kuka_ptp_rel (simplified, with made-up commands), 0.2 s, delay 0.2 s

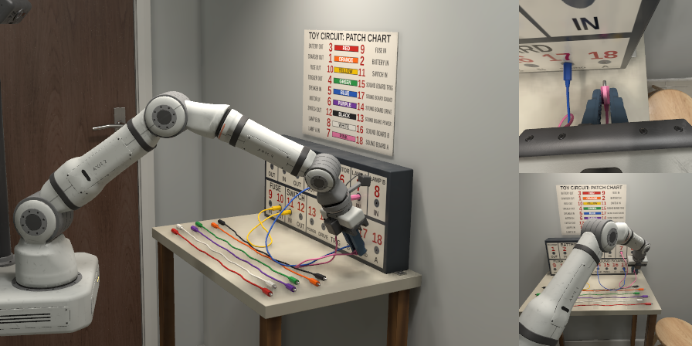R joints 16 46 69 27 45 -55, 799 -137 62, 45 20 -87, 39 -92 -1, 12. Torso joints 359. Base. Camera 327 -1771 592, 14 97 -20, 99 -14 1

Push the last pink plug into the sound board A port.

PTP_REL {A1 -0.02, A2 0.08, A3 -0.13, A4 -0.04, A5 0.05, A6 0.06}
GRIP(0.0)
